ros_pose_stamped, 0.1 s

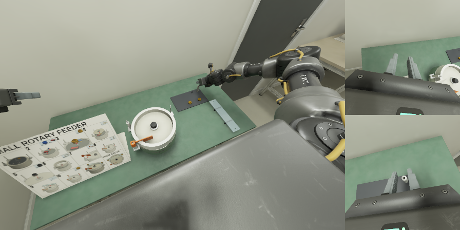R 658 -486 903, 72 0 -70, 0 -100 0, 27. L 588 329 1168, 67 -28 -68, -39 -92 0, 27. Base. Camera 115 -28 1476, 51 -22 -83, -40 -92 0
right_pose: {position: {x: 0.6583, y: -0.4861, z: 0.9031}, orientation: {x: -0.921, y: 0.002, z: -0.389, w: 0.002}}
right_gripper: {position: 0.0271}
left_pose: {position: {x: 0.5885, y: 0.3292, z: 1.1685}, orientation: {x: 0.899, y: -0.181, z: 0.391, w: 0.077}}
left_gripper: {position: 0.0266}
base: {forward: 0.0000, left: 0.0000, turn_left: 0.000}

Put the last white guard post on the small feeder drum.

right_pose: {position: {x: 0.6576, y: -0.4857, z: 0.8849}, orientation: {x: -0.921, y: 0.001, z: -0.389, w: 0.002}}
left_pose: {position: {x: 0.5890, y: 0.3292, z: 1.1682}, orientation: {x: 0.899, y: -0.181, z: 0.391, w: 0.077}}
